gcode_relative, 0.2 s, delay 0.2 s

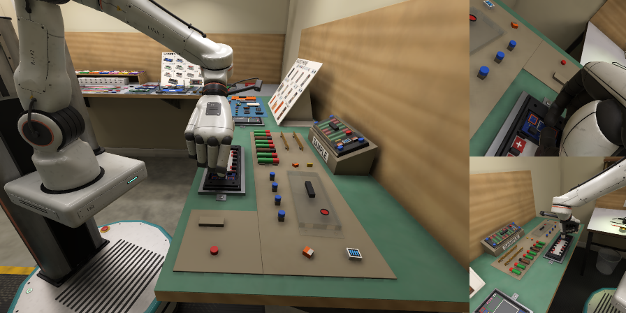R 547 83 849, 0 0 -100, 34 -94 0, 0, tips 24 54 153, 26 79 155, 9 62 99, -14 57 90, -30 56 80. Base. Camera 749 -343 1143, -32 83 -46, 93 37 1

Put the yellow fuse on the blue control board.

G91 G1 X0.8 Y-0.2 Z0.5 A0.0 B0.0 C0.0 S2.7
M100 (middle) 0.0 0.0 1.5
M100 (little) -0.3 -0.1 1.5
